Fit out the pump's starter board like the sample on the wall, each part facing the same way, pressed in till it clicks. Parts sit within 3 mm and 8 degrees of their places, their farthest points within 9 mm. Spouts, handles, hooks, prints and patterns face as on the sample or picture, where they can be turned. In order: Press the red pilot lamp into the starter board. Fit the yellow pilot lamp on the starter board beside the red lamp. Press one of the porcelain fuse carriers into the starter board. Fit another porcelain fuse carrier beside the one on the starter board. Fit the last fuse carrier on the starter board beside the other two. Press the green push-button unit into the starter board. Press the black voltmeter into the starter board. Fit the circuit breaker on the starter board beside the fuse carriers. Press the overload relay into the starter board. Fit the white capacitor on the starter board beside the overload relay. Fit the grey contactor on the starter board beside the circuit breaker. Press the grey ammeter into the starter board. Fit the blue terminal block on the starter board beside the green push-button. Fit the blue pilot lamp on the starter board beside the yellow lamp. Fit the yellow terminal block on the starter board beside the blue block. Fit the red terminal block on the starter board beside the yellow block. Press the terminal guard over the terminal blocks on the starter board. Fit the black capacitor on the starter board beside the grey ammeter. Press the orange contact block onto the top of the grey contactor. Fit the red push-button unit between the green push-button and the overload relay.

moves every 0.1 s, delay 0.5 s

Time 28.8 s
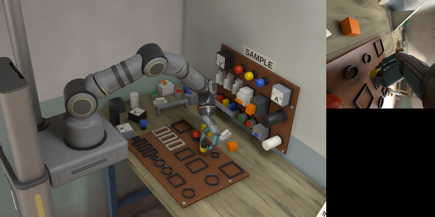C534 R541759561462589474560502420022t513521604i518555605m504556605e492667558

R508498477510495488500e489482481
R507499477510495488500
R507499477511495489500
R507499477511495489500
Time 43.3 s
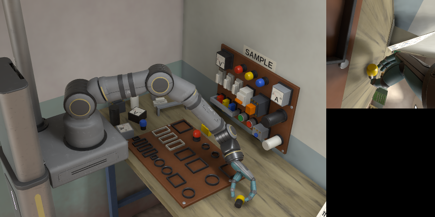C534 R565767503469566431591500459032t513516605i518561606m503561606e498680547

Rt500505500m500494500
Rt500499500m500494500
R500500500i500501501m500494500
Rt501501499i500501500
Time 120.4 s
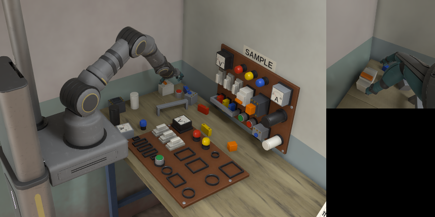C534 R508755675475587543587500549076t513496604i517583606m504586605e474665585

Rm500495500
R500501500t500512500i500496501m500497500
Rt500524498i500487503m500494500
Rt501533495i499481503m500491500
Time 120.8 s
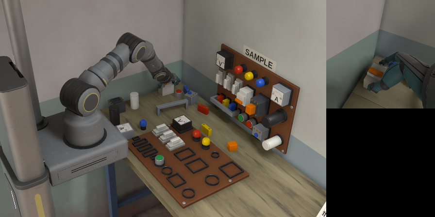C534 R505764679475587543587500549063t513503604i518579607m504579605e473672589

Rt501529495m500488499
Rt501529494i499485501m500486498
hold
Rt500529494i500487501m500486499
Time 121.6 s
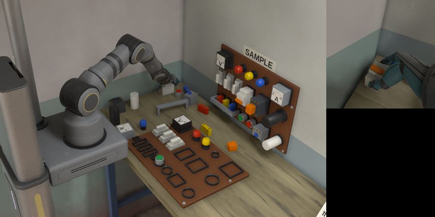C534 R505765680475587544587500549057t514508605i517578607m504577605e473674590

R503469485
R505472471
R507479456
R508483445500499500500
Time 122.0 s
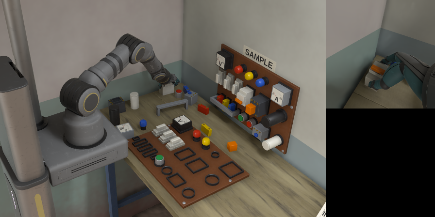C534 R505764680475587543587500549057t513508605i517578607m503577605e472672590

R508486438
R508487435500498500500
R509489433
R509491433
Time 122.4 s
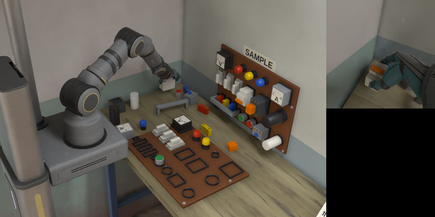C534 R506756676476587544587500549057t513508605i517578607m503578605e473665586

R509493433500499500500
R509494433
R510494432500498501500
R510495432
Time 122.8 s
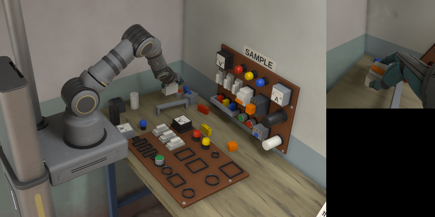C534 R509751656475587543587500549057t513508605i517578607m503578605e481656568

R510496432
R509497433500499500500
R509497433
R509497433500499500500
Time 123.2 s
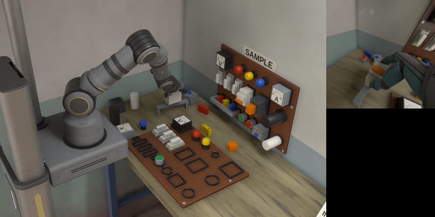C534 R512748630475587543586500550057t512508605i517578607m503578605e486651541

R510498433
R510500433500499500500
R510502434500499500500
R509503436
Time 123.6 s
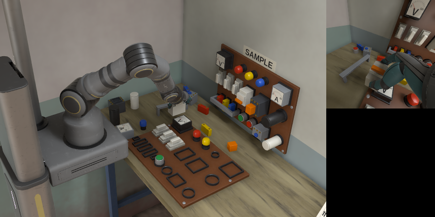C534 R516747607474587543586500552057t512508605i517578607m503578605e482653518

R508505442500499501500e471519466
R507508451
R506515465
R503523480
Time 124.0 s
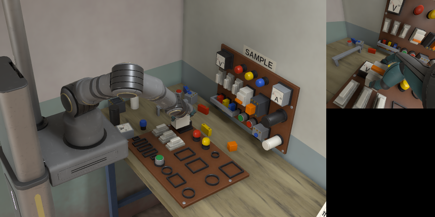C534 R518746587474587542585500553057t512508605i517578607m503578605e475657503

R501526491
R501522498
R501514500
R501507500
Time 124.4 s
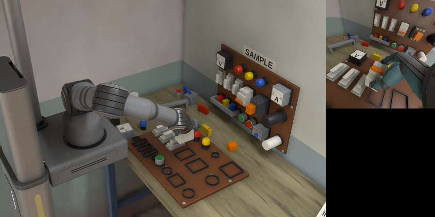C534 R521748567473586542584500554057t512508605i517578607m503578605e464664489

hold
hold
hold
hold
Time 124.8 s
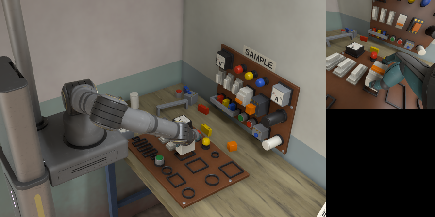C534 R522756562473586542584500554057t512508605i517578607m503578605e465670486

hold
R500499501
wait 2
R499500501500499499500
R498500500499499499500
R498501500499499499500
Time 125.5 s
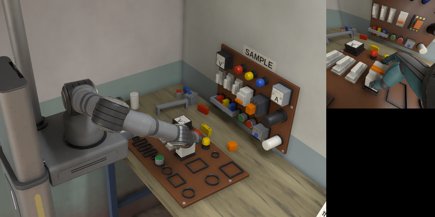C534 R522758562473586542584500554057t512508605i517578607m503578605e466672486

R499502499
R500504500
R501505500
R500505500
Rt503529494i499488501
hold
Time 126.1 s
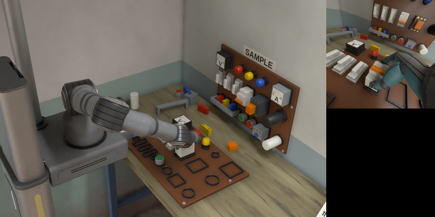C534 R521758562473587541584500554057t512508605i517578607m503578605e465671486

hold
R500500501
R500502501
R500504501
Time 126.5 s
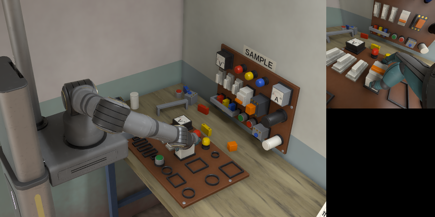C534 R521760562473587541584500555057t512508605i517578607m503578605e466673486

R501505500
R500507501
R500509501
R500510501
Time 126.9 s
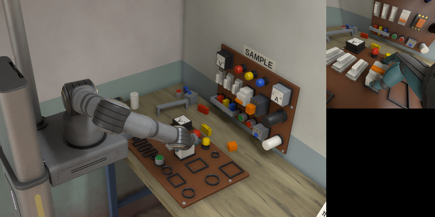C534 R521761562473587541584500555057t512508605i517578607m503578605e466673486

R499512501
R499513501i499486501m500487499
R499515502
R501500501500500500500
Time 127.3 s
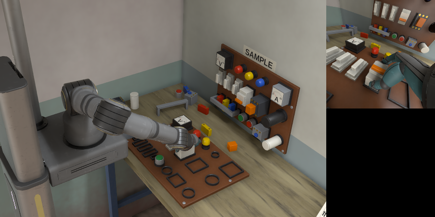C534 R521761561473587541584500555057t514509605i517579607m503578605e467674486

R500499502
hold
hold
R500502501
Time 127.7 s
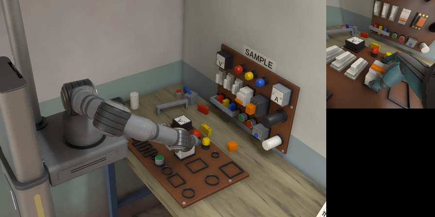C534 R522762561474587541583499555057t515508604i518579607m504577605e467675486

hold
R500502501t501528495i500487501m500488499
R499502502499501501500t500514499i500494501m500494500
R499500502t500499500i499500500m500500501
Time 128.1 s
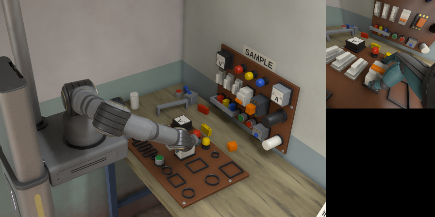C534 R522762561474587541583499556057t514508604i517578607m504577605e466675486

R499494502i500501500m500501500
R499486501t501499500i500501500m500501500
R499475501t501499500i500502500m500502500
R500466501t501497500i500502500m500503500
R501469511499499499500t500491500i500505499m500506500
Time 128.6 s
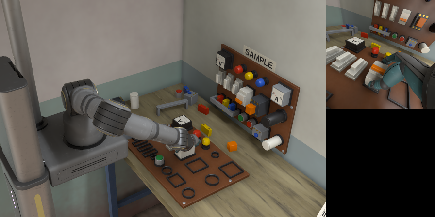C534 R522762561473587541583500555058t514508604i517579607m504578605e466674486

R503479525498498498500t499491500i501505499m500503500
R505489542496497497500t499494500i501505499m500499500
R507496556494495496500i501502500
R508499565492494495500i500499500
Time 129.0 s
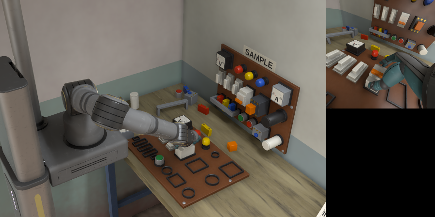C534 R521756562473587541584500555063t514505604i517581607m503580605e465670487

R508501570492494494500
R508501572491494493500i500498500
R508502572492494493500i500502499
R508502572492494492500i500500499
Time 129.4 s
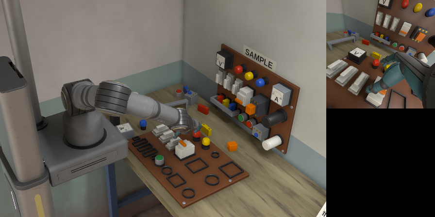C534 R522749571474589537582500557075t513497604i518586605m503583605e467662492

R508502572492494492500i500501499
R507502573492494492500i500501499
R507502573492493492500i500502498
R507503573492493492500
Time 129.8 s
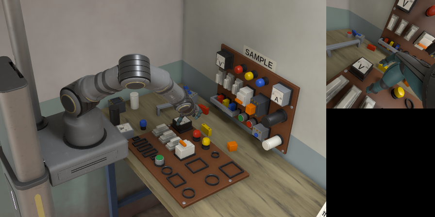C534 R525750594478594526578501563072t513497604i518581607m503582605e481654514

R507505572492493491500
R506506571492494491500
R506507568493494491500
R505507561494495493500
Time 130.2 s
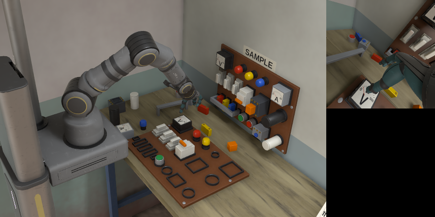C534 R529751621486598514573501569071t513497604i517579607m503582605e484651550

R504509551495496494500
R503510536497497496500
R502512520
R501510507
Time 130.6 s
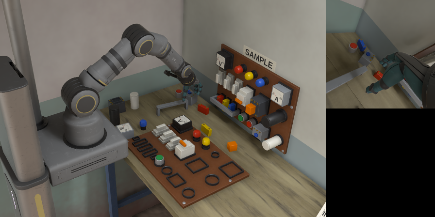C534 R531753642493600505568500573072t513497604i517581605m503582605e481655569

hold
R500503499
hold
hold
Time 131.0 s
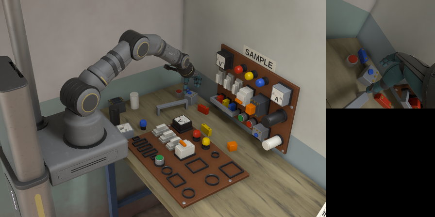C534 R533756660500600500564500577072t513497604i518581605m503582605e476668585

hold
hold
hold
hold
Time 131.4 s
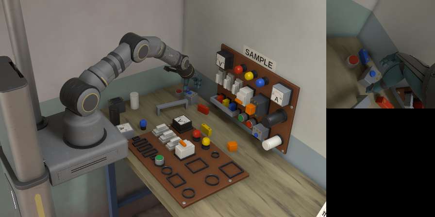C534 R533758660500600500564500577072t513497604i518581605m503582605e476670586

R501499498
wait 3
R500500499i500499500
R500502499t499505500i500494500m500495500
R500505500
R500509500t500505500i500494500m500495500
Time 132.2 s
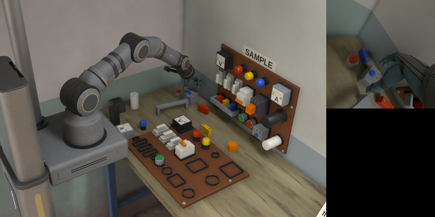C534 R533758660500600500564500577072t513497604i518581605m503582605e476670585

R499511500t500504500i500494500m500495500
R499514499t500504500i500494500m500495500
R500514499t500505500i500494500m500495500
R500512499t500504500i500495500m500495500
Rt500504500i500495500m500495500
